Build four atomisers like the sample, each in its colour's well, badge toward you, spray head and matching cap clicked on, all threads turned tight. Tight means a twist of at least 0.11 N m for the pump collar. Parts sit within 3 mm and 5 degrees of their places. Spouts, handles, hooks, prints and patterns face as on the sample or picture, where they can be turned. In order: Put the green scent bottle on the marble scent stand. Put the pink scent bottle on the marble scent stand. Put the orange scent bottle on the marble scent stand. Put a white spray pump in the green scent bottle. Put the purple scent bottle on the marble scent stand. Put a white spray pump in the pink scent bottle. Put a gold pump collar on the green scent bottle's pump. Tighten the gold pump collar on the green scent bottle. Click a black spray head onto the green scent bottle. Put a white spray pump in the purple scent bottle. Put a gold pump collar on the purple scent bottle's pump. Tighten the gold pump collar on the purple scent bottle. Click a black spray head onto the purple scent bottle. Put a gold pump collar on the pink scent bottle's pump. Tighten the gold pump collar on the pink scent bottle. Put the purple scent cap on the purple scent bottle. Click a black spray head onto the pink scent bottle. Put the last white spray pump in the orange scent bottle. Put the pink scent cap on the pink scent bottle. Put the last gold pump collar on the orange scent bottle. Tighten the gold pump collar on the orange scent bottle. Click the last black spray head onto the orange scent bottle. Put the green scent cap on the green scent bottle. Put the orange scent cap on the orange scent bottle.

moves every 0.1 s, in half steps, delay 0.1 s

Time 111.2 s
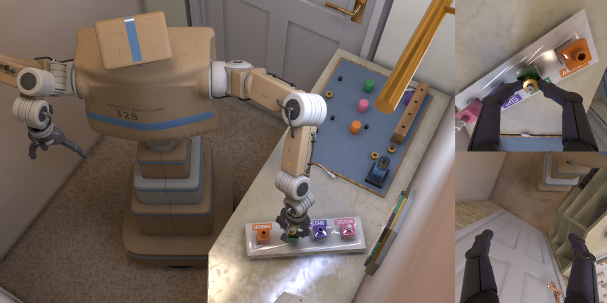C562 R373842428500600500600500499126t500426646i500574647e332779465 L542912395500600500411500545020t500517645i500481646e544807442

L500500502500490500500t500501500i500499500
L498500502500466500500t500503499i500497500
L498502502500440500500t500504499i500496500
L500502502500418500500
L500500502500402500500
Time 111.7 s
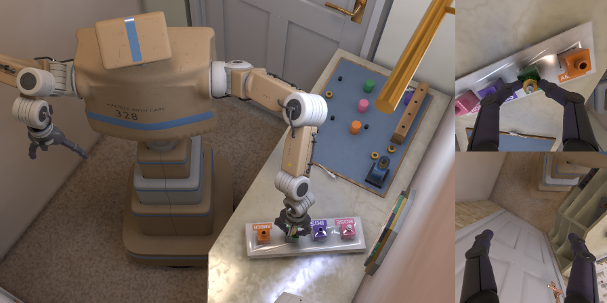C562 R373842428500600500600500499126t500426646i500574647e332779465 L542912395500600500403500523026t500521645i500478646e544808442

L500500502500394500500t500502500
L498502502500392500500t500502501
L498502504500392500500i500499500e514520503
L498500504500394500500
L500500502500392500500
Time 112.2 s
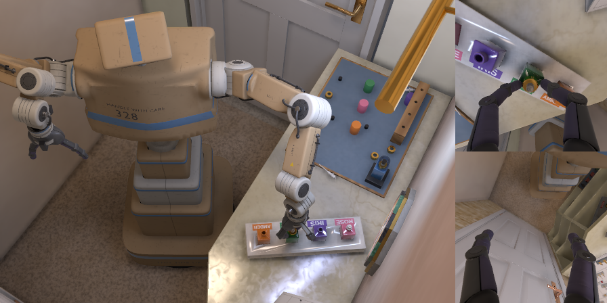C562 R373842428500600500600500499126t500426646i500574647e332779465 L542912395500600500425500434032t500524646i500476646e548812443

L500500502500392498500
L498502502500394500500
L498502502500392500500
L500500502500392500500e508518499
L498500502500394500500
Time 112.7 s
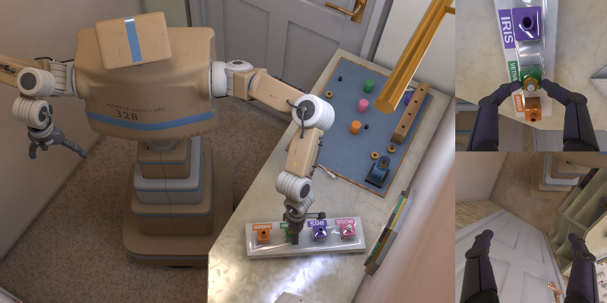C562 R373842428500600500600500499126t500426646i500574647e332779465 L542912395500600500513500401032t500525646i500476646e551816444

L498502502500408500500
L498502502500428500500e498498498
L500500502500458500500
hold
L498502502
